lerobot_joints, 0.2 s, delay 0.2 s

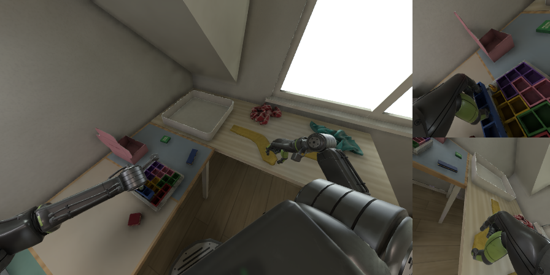R joints -33 38 49 110 68 -72 -30, 282 -523 865, 0 -1 -100, 99 12 0, 29, tips 14 16 124, 15 77 125, 7 43 74, -10 40 66, -22 39 60. L joints 66 25 -95 101 31 -93 113, 482 99 830, 1 0 -100, -86 -52 0, 19, tips 15 -24 124, 15 -71 125, 7 -45 63, -10 -42 56, -22 -42 51. Torso joints 451. Base. Camera 92 -41 1421, 61 -33 -72, -48 -88 0
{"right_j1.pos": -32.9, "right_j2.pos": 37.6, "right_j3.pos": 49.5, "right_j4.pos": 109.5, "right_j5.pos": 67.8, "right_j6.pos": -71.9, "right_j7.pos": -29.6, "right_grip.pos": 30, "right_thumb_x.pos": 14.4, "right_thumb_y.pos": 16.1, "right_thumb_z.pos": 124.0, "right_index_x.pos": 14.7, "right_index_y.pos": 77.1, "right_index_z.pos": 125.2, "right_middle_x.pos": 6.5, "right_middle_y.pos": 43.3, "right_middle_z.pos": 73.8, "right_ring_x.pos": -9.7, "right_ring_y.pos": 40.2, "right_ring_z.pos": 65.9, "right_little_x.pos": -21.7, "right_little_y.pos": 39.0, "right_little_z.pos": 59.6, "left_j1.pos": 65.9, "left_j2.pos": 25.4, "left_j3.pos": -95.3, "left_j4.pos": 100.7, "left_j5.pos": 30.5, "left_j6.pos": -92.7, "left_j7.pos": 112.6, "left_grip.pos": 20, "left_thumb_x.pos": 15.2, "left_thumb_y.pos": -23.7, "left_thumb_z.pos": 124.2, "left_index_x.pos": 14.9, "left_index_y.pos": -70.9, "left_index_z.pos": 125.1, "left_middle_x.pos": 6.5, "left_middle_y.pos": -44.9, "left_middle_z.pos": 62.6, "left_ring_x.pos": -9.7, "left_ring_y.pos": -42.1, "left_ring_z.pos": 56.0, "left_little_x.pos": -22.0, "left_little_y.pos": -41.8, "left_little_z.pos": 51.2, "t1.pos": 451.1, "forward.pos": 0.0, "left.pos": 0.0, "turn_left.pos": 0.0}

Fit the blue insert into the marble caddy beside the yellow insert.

{"right_j1.pos": -32.9, "right_j2.pos": 37.6, "right_j3.pos": 49.5, "right_j4.pos": 109.6, "right_j5.pos": 67.8, "right_j6.pos": -71.9, "right_j7.pos": -29.6, "right_grip.pos": 31, "right_thumb_x.pos": 14.4, "right_thumb_y.pos": 15.8, "right_thumb_z.pos": 124.0, "right_index_x.pos": 14.7, "right_index_y.pos": 76.7, "right_index_z.pos": 125.2, "right_middle_x.pos": 6.6, "right_middle_y.pos": 43.3, "right_middle_z.pos": 73.9, "right_ring_x.pos": -9.7, "right_ring_y.pos": 40.2, "right_ring_z.pos": 65.9, "right_little_x.pos": -21.5, "right_little_y.pos": 39.1, "right_little_z.pos": 59.3, "left_j1.pos": 65.4, "left_j2.pos": 25.9, "left_j3.pos": -95.7, "left_j4.pos": 100.9, "left_j5.pos": 30.0, "left_j6.pos": -91.2, "left_j7.pos": 111.9, "left_grip.pos": 4, "left_thumb_x.pos": 16.2, "left_thumb_y.pos": -34.7, "left_thumb_z.pos": 121.9, "left_index_x.pos": 16.2, "left_index_y.pos": -60.8, "left_index_z.pos": 123.1, "left_middle_x.pos": 6.5, "left_middle_y.pos": -44.9, "left_middle_z.pos": 62.5, "left_ring_x.pos": -9.8, "left_ring_y.pos": -42.3, "left_ring_z.pos": 55.7, "left_little_x.pos": -21.7, "left_little_y.pos": -41.9, "left_little_z.pos": 51.2, "t1.pos": 451.1, "forward.pos": -0.1, "left.pos": -0.1, "turn_left.pos": 0.0}
